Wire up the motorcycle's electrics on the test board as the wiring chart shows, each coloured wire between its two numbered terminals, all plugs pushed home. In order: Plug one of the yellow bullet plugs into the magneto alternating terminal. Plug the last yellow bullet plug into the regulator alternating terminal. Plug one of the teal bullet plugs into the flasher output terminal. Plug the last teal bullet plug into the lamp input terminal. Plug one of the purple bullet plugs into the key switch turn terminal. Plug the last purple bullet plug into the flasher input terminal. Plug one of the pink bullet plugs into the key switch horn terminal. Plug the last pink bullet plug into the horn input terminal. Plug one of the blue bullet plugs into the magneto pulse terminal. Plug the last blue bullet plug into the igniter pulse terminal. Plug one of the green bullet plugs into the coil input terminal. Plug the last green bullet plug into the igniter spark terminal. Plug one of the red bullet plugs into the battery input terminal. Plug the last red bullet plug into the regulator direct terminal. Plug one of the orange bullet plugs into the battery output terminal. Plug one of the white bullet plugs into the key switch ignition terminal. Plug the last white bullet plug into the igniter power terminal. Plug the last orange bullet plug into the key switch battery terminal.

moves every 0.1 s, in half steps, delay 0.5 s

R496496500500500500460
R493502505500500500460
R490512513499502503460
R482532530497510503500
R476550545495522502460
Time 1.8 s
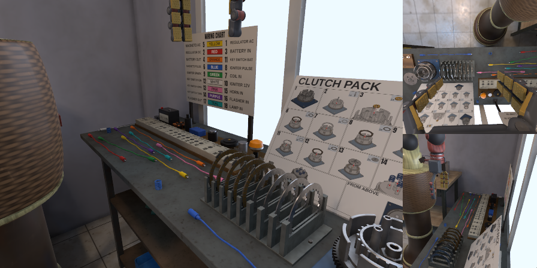C518 R499496368500600500437500578132e426352373

R469566559491540500460
R465576570489556496460
R462584572490568491460
R464584568492574486460
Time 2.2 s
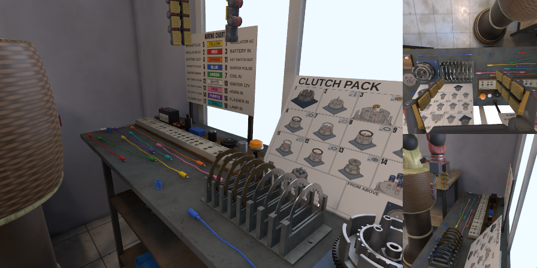C518 R498498370498600499438499579125e426353374

R466584563495576485460
R468584562497576484460
R467588558502578484460
R470590557505580482463
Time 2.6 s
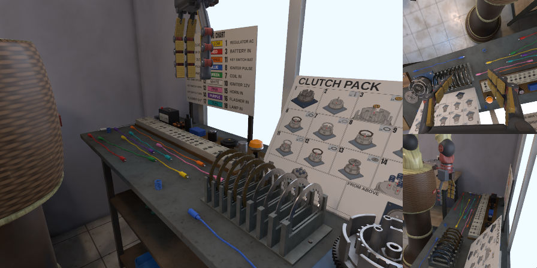C518 R493513382498600493466506594089e432358381

R472598551509578485500
R478604545510572487500
R482606534509560490500
R486598524508544494500
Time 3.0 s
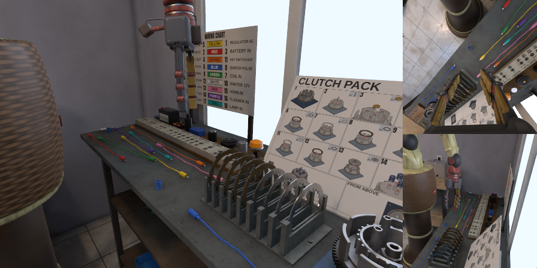C518 R486531395503599488519511597053e438367391

R489580516507526497500
R494558507504512498500
R497532503
R498512501
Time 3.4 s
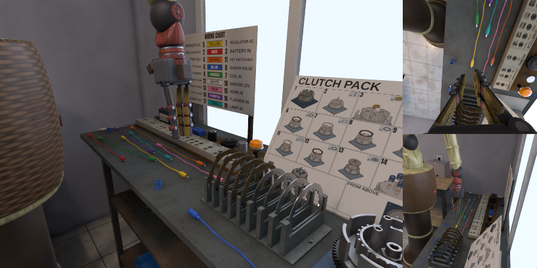C518 R482552405506599489567504574020e442383400

hold
hold
hold
hold
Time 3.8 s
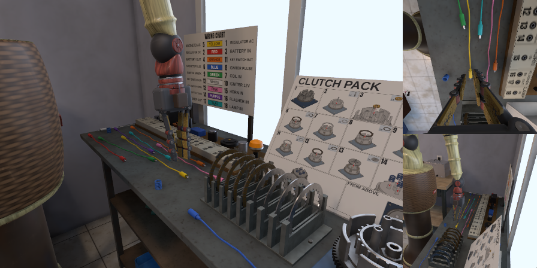C518 R480568408506599491578501562020e445398404

R497496499
R497494499
hold
hold
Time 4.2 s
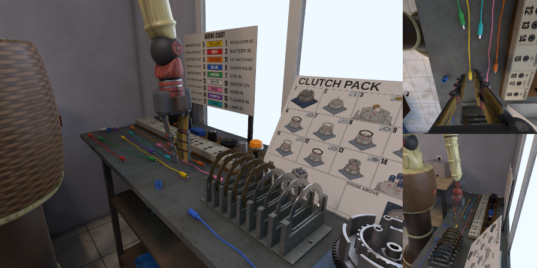C518 R480569409506599491578500562020e446400404

hold
R497508499
R497520499
R497536499500502500500
R500542500
R500538500
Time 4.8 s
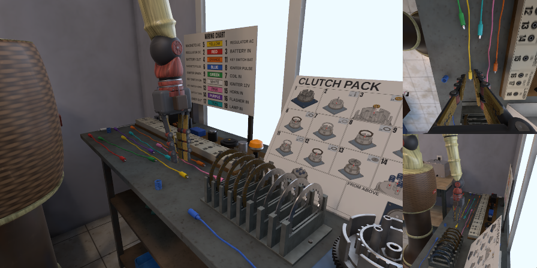C518 R480568409506599492578500562020e445399404

R497528499
R497514499
R497506499
hold
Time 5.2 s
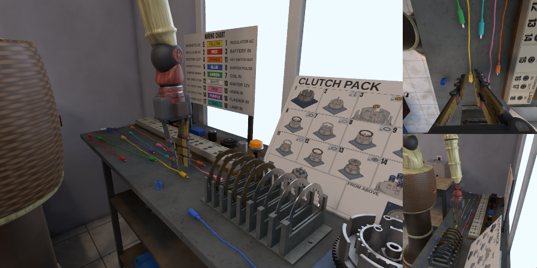C518 R480574409506599491579501562020e447403404

R497504499500500500500
R497504497500500500480
hold
R495504498
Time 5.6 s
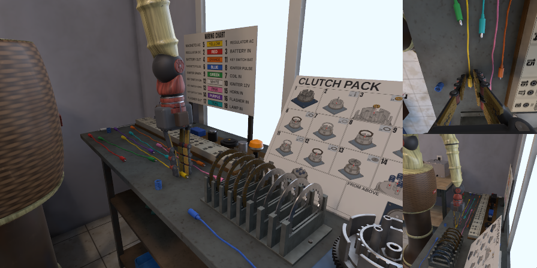C518 R480579409506599492579500562020e448409404

hold
hold
hold
hold
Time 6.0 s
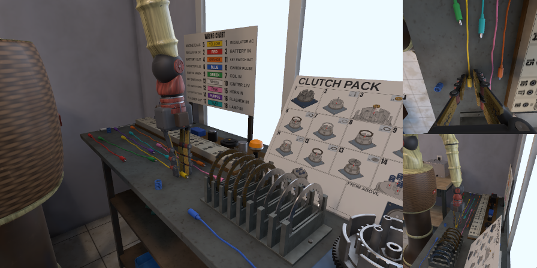C518 R481579409507600493579499562020e448410404

hold
hold
hold
hold
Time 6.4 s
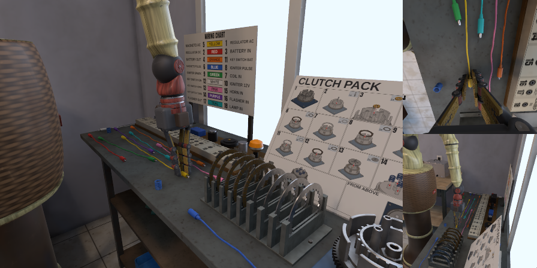C518 R481579409507599493579499562012e448410404

hold
R490490498e493500503
R488474503498496501500
R487450519496486500500
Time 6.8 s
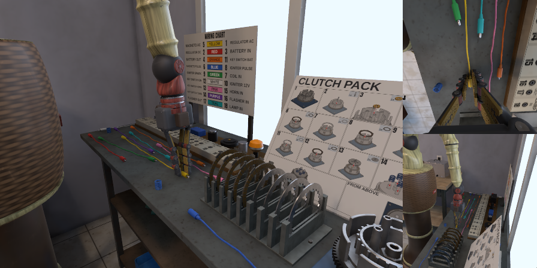C518 R481579409507599493579499562011e448410404

R479432531494474501500
R472428545486454502500
R466434552479434503500
R466450557472418506500
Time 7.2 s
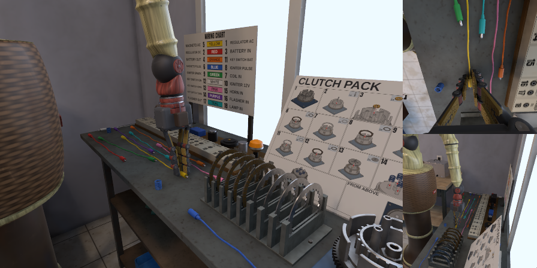C518 R480579409507599492579500562011e447410404

R467464554466408508500
R470476550462404508500
R471482548459404505500
R473484547458406503500
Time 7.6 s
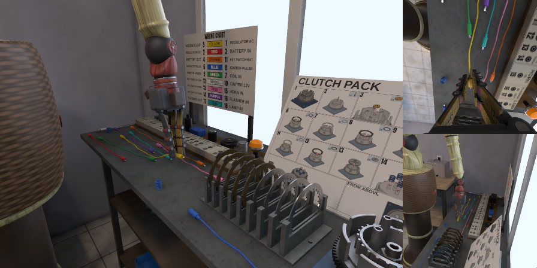C518 R476566416509599487562504579011e439400408

R473484547456406504500
R473486547455406502500e453522573
R473490547454408500500e448526571
R473490547454410499500e444532566
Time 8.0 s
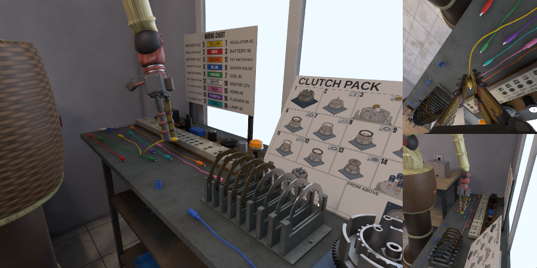C518 R470559427518594472502528596011e429396421

R473492547451412498500
R473490549449414494500
R473490549448414492500
R473490549449416488500
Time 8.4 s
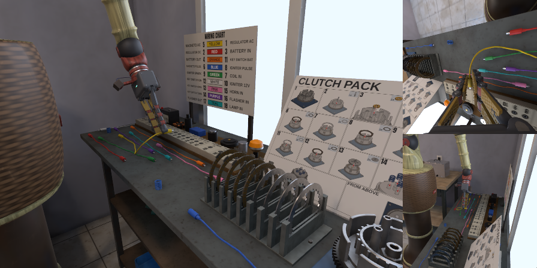C518 R465557437539584462445554563011e419398435

R472492550448418486500
R471492554449418483500
R470492557448420481500
R470492557448422477500
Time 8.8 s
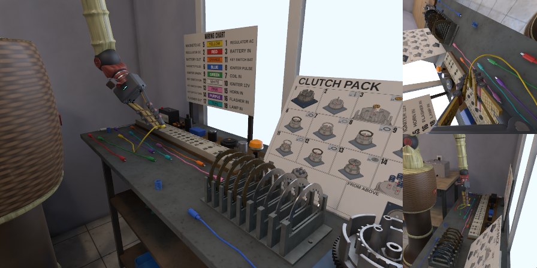C518 R459555447563570467426567499011e407404447

R471492559449424472500
R470494561451426469500
R470494566454428466500
R471496574460430463500
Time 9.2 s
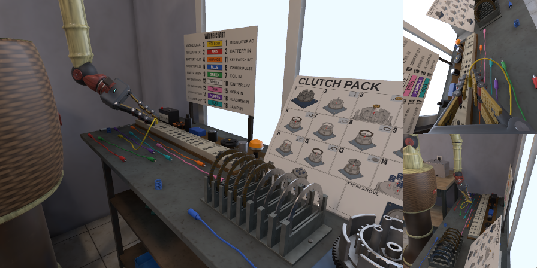C518 R454554459583554487452560436011e394412455

R476498580467436460500
R490508587476446460500
R505520590485458465500
R519530583494472476500
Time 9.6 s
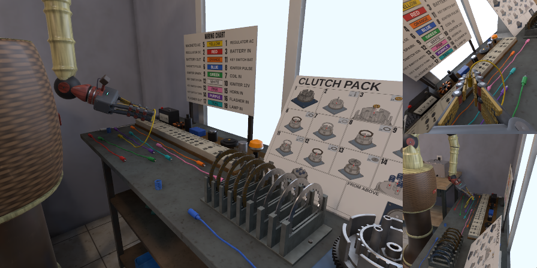C518 R448553472591537518504534406011e385421459

R528534569500486485500
R528528544503494492500
R523520523
R514510507
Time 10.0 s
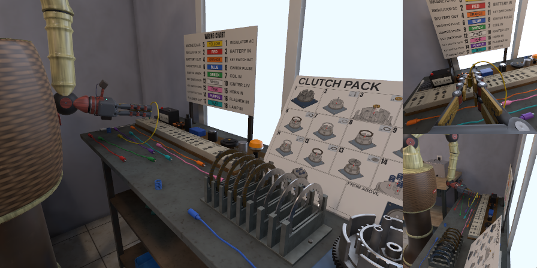C518 R444554489585520549549505413011e384434462

hold
hold
hold
hold
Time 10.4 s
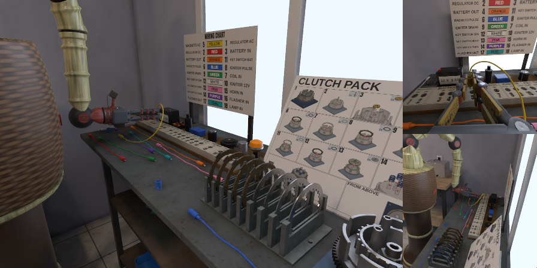C518 R448562503582512557557499418011e391448463

hold
R502496495
hold
hold
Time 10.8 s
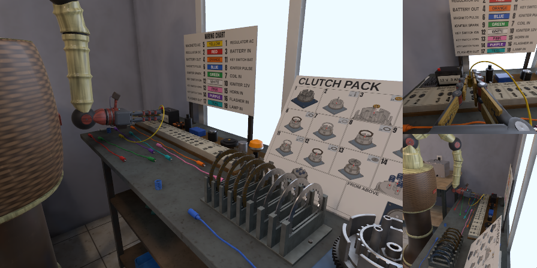C518 R449563503581512557557500418011e392449463

R501496497
hold
hold
R503500497
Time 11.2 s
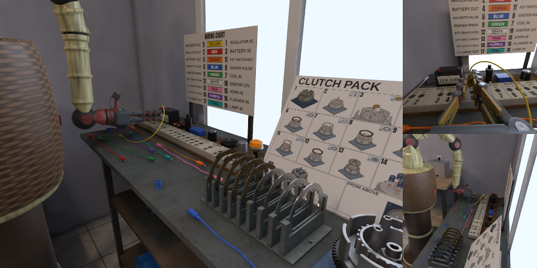C518 R450563503582512557557500418011e392449463

R507504495
R508510494
R507512495
R504508498
R500506500
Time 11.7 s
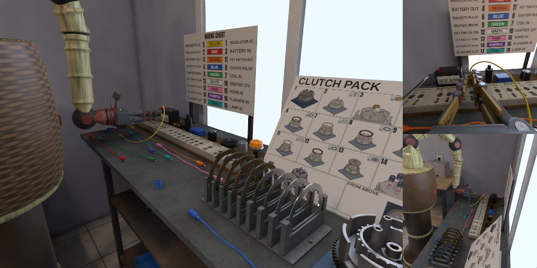C518 R450563503582512557557500418011e393449463

R499506498
R498510496
R498510496
R499512494
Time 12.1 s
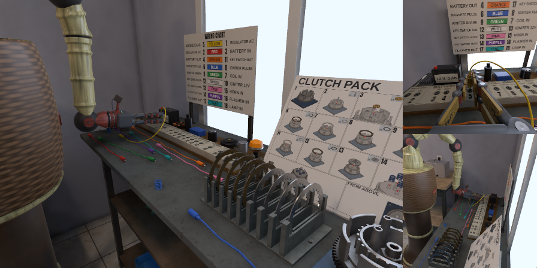C518 R451565502582512557557500418011e394452463

R499516492
R499520492
R499522492
R498518490
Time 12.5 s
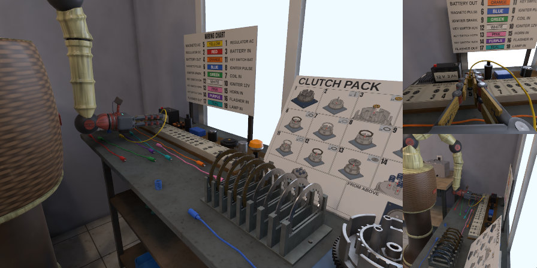C518 R451567503582512557557500418011e394454463

hold
R498512490
R499506492
R500500496
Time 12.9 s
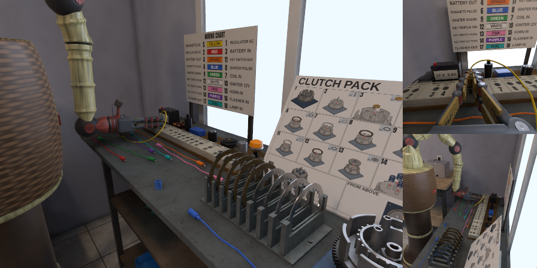C518 R451569503582510557557500418011e394457463

R500498496
hold
hold
R498496496500500500500
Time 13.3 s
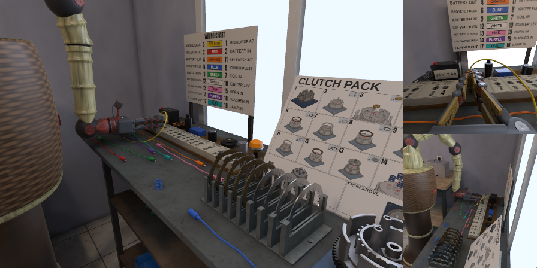C518 R451570503582510557557500418011e394459463

hold
hold
hold
R498496496500500500510
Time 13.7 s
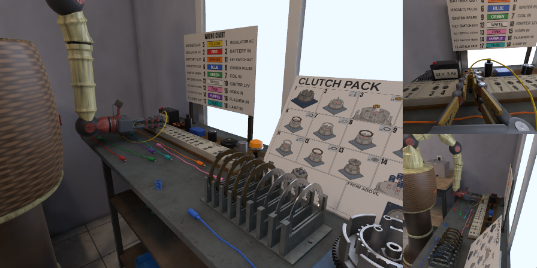C518 R451570503582512557557500418011e394457463

R498496496500500500505
hold
hold
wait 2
R498496495
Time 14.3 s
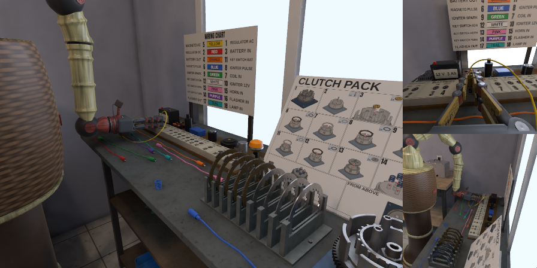C518 R451570503582512557557500418011e394457463

R487494486
R470488476498500501500
R450478465494504501500
R438470458487512499504
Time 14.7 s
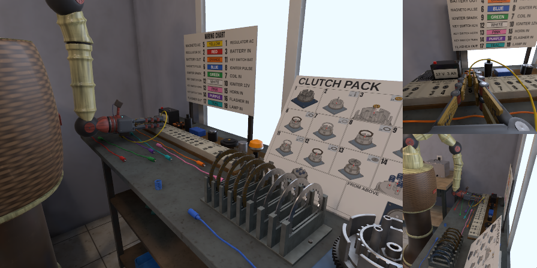C518 R451570503582512557557499418016e394457463

R432466455476524500500
R438464459467538504500
R451466469464552512500
R461472476467560523500
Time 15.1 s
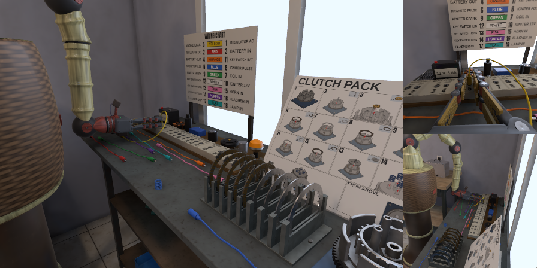C518 R448569500581513557557499418016e392456463

R467476484477566536500
R468478488487566545500
R471478493497566554500
R471480498506562559500
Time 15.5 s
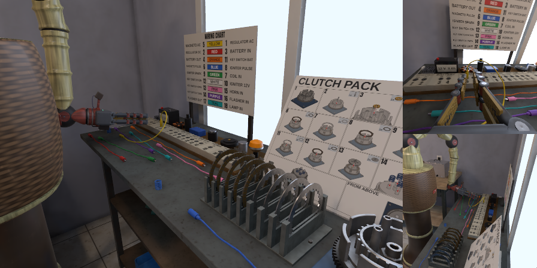C518 R436563492589521542545486412016e374444466

R471480504514560562500
R470482507521558563500
R469484514527556562500
R469486518533554560500
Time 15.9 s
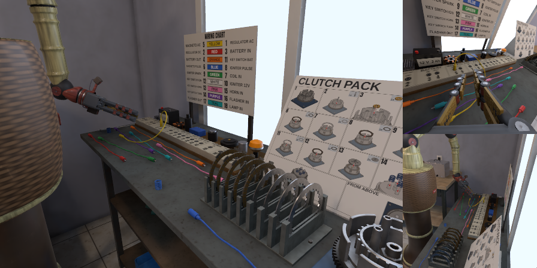C518 R428558488590544498510475404020e367425470

R466490522538554557500
R467498523543552553500
R471512524543550542500
R475526522540546532500
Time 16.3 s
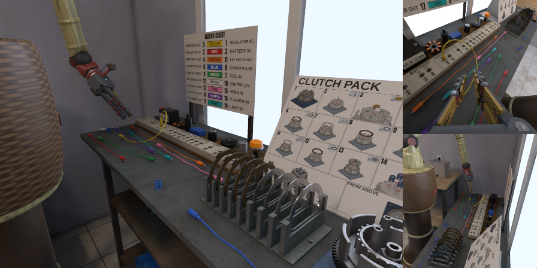C518 R422555489558576472478481404020e379405468

R478540520535540524500
R486548517530532518500
R492546508517522510500
R497534503511512504500
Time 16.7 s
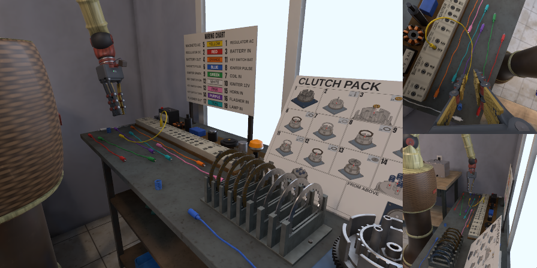C518 R415554493514597481450490414020e393392461

R498518501
hold
hold
hold
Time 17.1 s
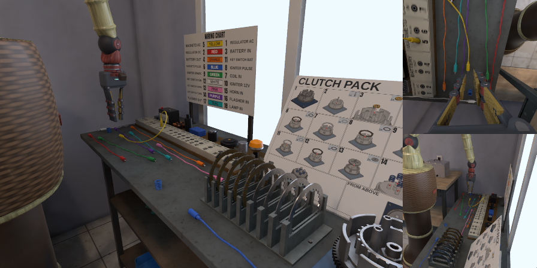C518 R410562497495600503429498430020e401395459

R510506489
R519516483500502500500
R524532476
R524542476501504502500
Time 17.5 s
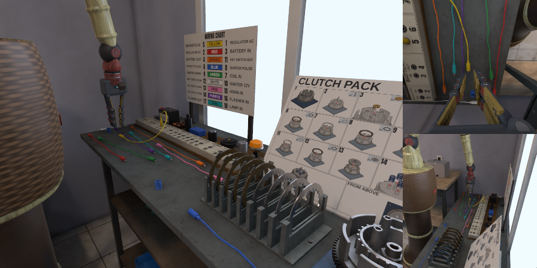C518 R410568498493599508425500434020e402400459

R517544479
R509536490
R503520497
R500510496
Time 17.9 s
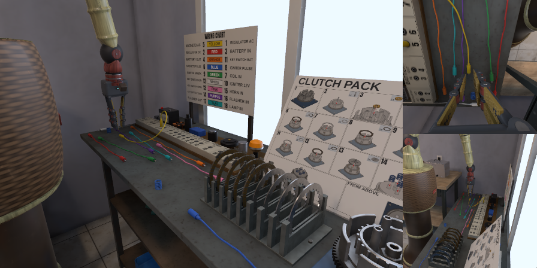C518 R412569496493599508425500434020e403401458

R498504495500500500480
hold
R498504495500500500500
hold
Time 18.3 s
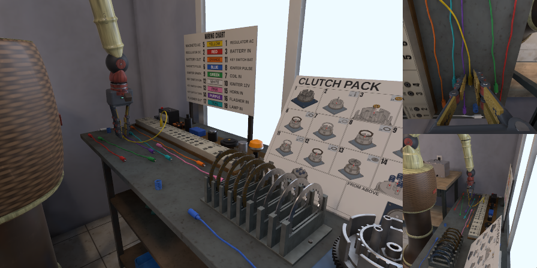C518 R415578494492599508424499435020e407409458

hold
hold
hold
hold
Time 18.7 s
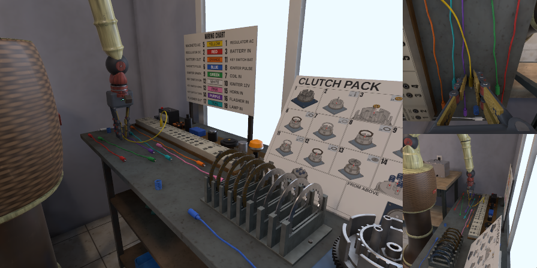C518 R416579494493599508424500435020e407410458

hold
hold
R495488493
R495470493498498501500
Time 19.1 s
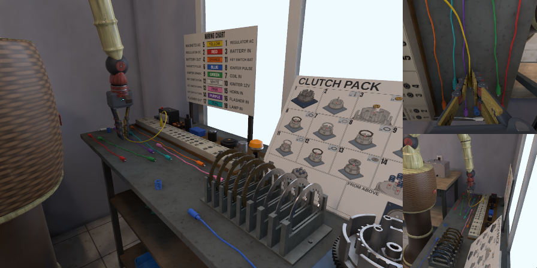C518 R416579494493599509424501435012e407410458

R496438502496492502500
R495412509492484501500
R491400519483470496500
R490402526474460492500
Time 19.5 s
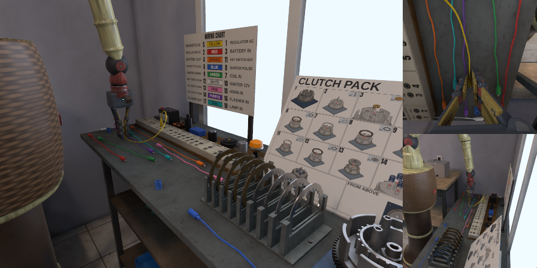C518 R416579494494599509424501435011e407410458

R488414538467450480500
R488430547462444469500
R487450554460442454500
R487466560464446444500
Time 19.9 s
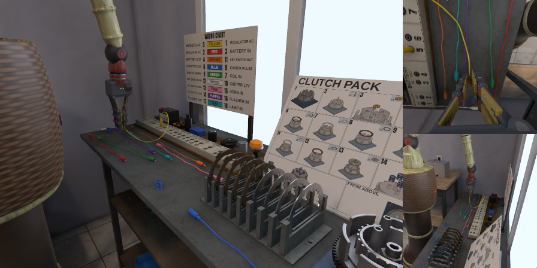C518 R415566495492600505429498430011e406401457

R488480562474450435500
R488488562483452431500
R492494560490454428500
R492498560496456427500
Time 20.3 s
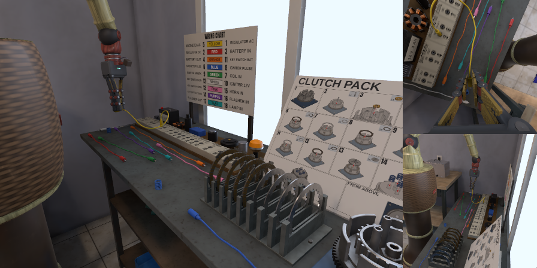C518 R412551504510598482457488411011e395392463

R496506561505458426500
R502512560512458427500
R518522556519462433500
R531532552522466440500
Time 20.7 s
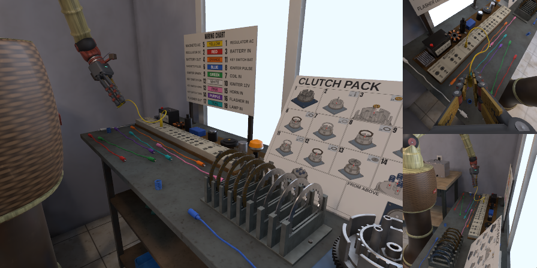C518 R410548517556579476483483403011e374403473

R547544543521474454500
R554548533519482468500
R546540521514490483500
R533530510508494492500
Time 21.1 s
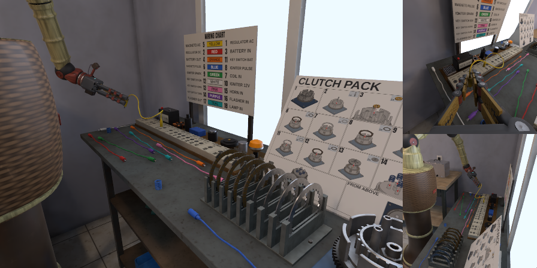C518 R410550529591542498503488401011e357425478

R514514502
R505504498
hold
hold
